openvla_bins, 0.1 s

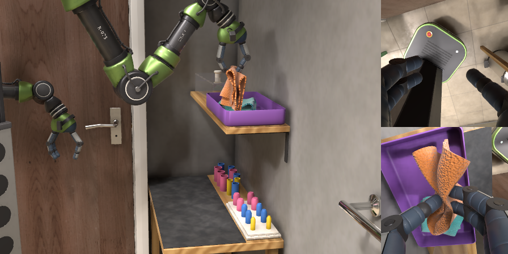R 135 -175 1538, 7 96 25, -100 8 -2, 6, tips 0 -11 144, 12 11 145, -12 12 146. L -447 100 1765, 0 97 24, 98 5 -18, 56, tips 0 37 145, 12 -36 147, -12 -36 146. Base. Camera 1480, 0 -97 -24

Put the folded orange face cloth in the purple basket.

130 133 129 129 128 129 0 128 128 128 128 128 128 128 128 128 128 128 128 128 128 128 112 128 128 128 128 128 128 128 128 128 128 128 128
